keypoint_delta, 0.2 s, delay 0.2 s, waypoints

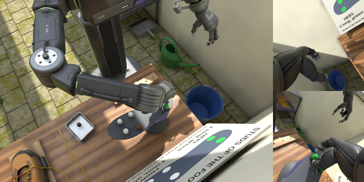R 66 660 299, 0 100 0, 65 0 76, 24, tips 12 21 104, 20 58 105, 6 58 105, -8 34 55, -18 33 50. L 226 578 501, 0 100 -1, -76 0 65, 53, tips 13 -7 104, 20 -72 106, 5 -72 105, -8 -34 55, -18 -33 50. Base. Camera 864, -3 90 44, 100 4 0

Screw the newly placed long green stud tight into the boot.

R499505500504499502498499496t500501500i500498500m500499500r500500500l500500500 L501500500503501497496501503t500500500i500500500m500500500r500500499l500500500 B500500500
